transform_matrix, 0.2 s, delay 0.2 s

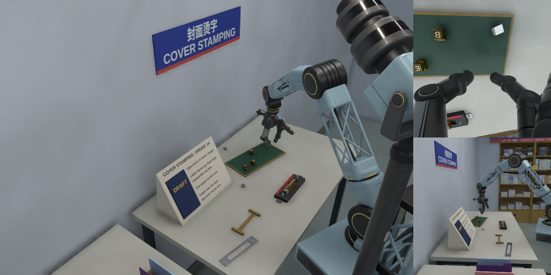R 751 -121 92, -1 -7 -100, 15 -99 7, 28, tips 0 -27 176, 30 121 160, 0 25 178, -30 120 162. Base. Camera -398 897 1067, 74 -41 -53, -49 -87 -2
matrix: 0.989 0.148 -0.006 0.751 0.147 -0.986 -0.075 -0.121 -0.017 0.073 -0.997 0.092; gripper: 0.028; thumb: 0.000 -0.027 0.176; index: 0.030 0.121 0.160; middle: 0.000 0.025 0.178; ring: -0.030 0.120 0.162
base: 0.000 0.000 0.000

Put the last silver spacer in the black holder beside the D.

matrix: 0.850 0.526 0.036 0.829 0.527 -0.848 -0.062 -0.143 -0.002 0.072 -0.997 0.078; gripper: 0.029; thumb: 0.000 -0.028 0.175; index: 0.030 0.126 0.156; ring: -0.030 0.125 0.157
